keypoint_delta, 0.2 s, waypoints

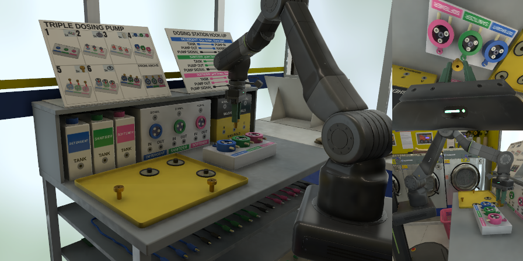R 164 270 1311, 0 100 -1, -40 -1 -92, 27. Base. Camera 418, 0 24 97, 100 -1 0

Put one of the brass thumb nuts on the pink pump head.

R528499534490500491510500511 B500500500
